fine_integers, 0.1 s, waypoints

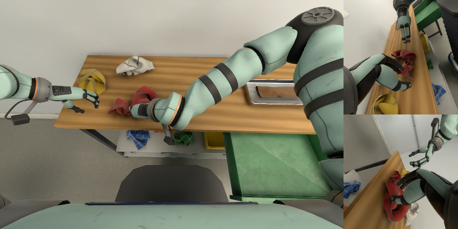R 353 102 935, 43 9 -90, 11 98 15, 27, tips 13 20 104, 18 59 105, 4 59 105. L 361 286 963, 2 -3 -100, -48 88 -4, 34, tips 13 -16 105, 18 -63 106, 3 -63 106. Base. Head 0 55. Camera 124 2 1356, 47 0 -88, 0 -100 0
35275,10211,93502,2001,26940,1674,2710,1258,1960,10405,1758,5938,10502,355,5923,10487,36100,28557,96260,-7717,30352,-533,3416,1268,-1600,10489,1790,-6255,10583,325,-6297,10552,0,0,0,-16,9590

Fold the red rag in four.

34652,13130,92345,1105,26518,1823,2358,1311,2334,10355,1757,5760,10501,352,5891,10488,36090,28466,96297,-7718,30355,-535,3427,1280,-1563,10430,1792,-6323,10527,322,-6354,10457,64,-1,-7,-16,9511
